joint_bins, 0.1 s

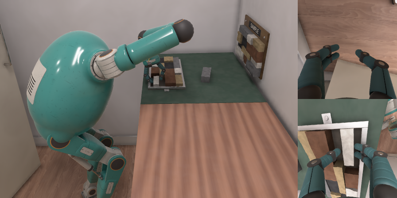R joints 139 55 -95 133 93 -79 -45, 390 -81 834, 19 -10 -98, -85 48 -21, 33, tips 0 -26 145, 12 25 147, -12 25 146. L joints 24 -9 120 54 18 -46 -63, -118 397 248, -3 7 -100, -48 -88 -5, 40, tips 0 29 146, 12 -28 147, -12 -28 147. Torso joints 329. Base. Camera -272 -1306 1484, 39 78 -49, 89 -46 -3

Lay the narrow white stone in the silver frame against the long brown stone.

132 120 126 132 121 121 141 69 128 128 128 128 128 128 128 128 128 128 128 128 128 128 128 128 81 128 128 128 128 128 128 128 128 128 128 128 128 128
